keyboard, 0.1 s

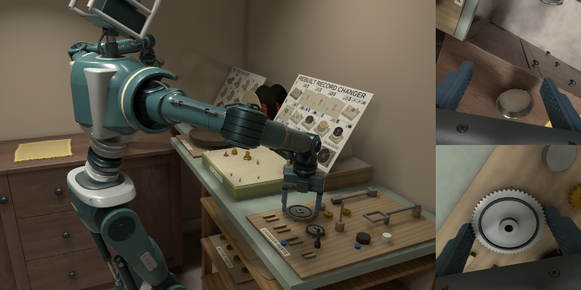R 253 552 945, 0 100 0, 96 0 -26, 84. L -295 331 1560, 0 100 0, -80 0 -60, 80. Base. Camera 583, 0 35 94, 100 -1 0

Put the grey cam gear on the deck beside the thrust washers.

R> x11
